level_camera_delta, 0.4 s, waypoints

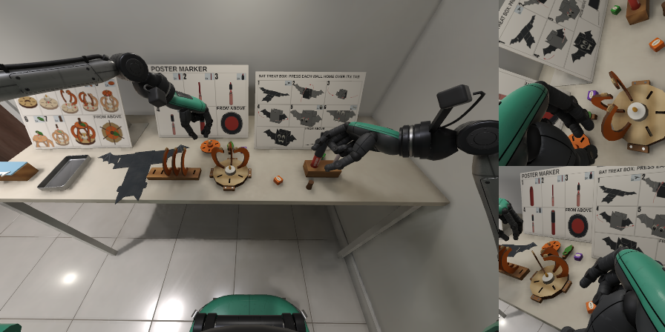R 173 269 280, -75 65 -12, -17 -1 99, 34, tips 15 13 124, 15 81 125, 7 43 74, -10 40 66, -22 39 59. L -153 308 419, -3 100 0, -82 -2 -57, 16, tips 15 -31 125, 24 -62 126, 6 -62 126, -10 -41 66, -22 -39 59. Base. Head 0 40. Camera 488, 0 74 68, 100 0 0

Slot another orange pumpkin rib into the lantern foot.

R500500500500500500501t500500500i500500500m500500500r500500500l500500500 L454507488498556507501t500501500i501500500m500500500r500500500l500500500 B500500500 E501500
